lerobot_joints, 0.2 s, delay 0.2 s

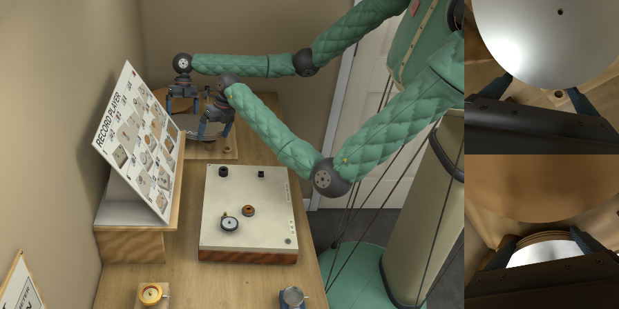R joints 29 22 -16 68 54 -90 61, 857 -310 867, 0 46 -89, -82 -51 -26, 110. L joints 29 2 -52 86 8 -99 -2, 723 -131 900, 25 14 -96, -76 -59 -28, 110. Torso joints 943. Base. Camera 663 1109 1790, -1 -79 -62, -100 -2 4
{"right_j1.pos": 29.3, "right_j2.pos": 22.0, "right_j3.pos": -16.1, "right_j4.pos": 68.1, "right_j5.pos": 53.8, "right_j6.pos": -89.6, "right_j7.pos": 61.5, "right_grip.pos": 100, "left_j1.pos": 29.2, "left_j2.pos": 1.9, "left_j3.pos": -52.0, "left_j4.pos": 86.1, "left_j5.pos": 7.5, "left_j6.pos": -99.4, "left_j7.pos": -2.4, "left_grip.pos": 100, "t1.pos": 942.5, "forward.pos": 0.0, "left.pos": 0.0, "turn_left.pos": 0.0}

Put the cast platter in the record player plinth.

{"right_j1.pos": 29.3, "right_j2.pos": 21.6, "right_j3.pos": -16.1, "right_j4.pos": 68.9, "right_j5.pos": 54.6, "right_j6.pos": -90.7, "right_j7.pos": 61.9, "right_grip.pos": 100, "left_j1.pos": 29.4, "left_j2.pos": 1.9, "left_j3.pos": -51.8, "left_j4.pos": 86.2, "left_j5.pos": 7.8, "left_j6.pos": -98.4, "left_j7.pos": -2.7, "left_grip.pos": 100, "t1.pos": 942.6, "forward.pos": 0.0, "left.pos": -0.1, "turn_left.pos": 0.0}
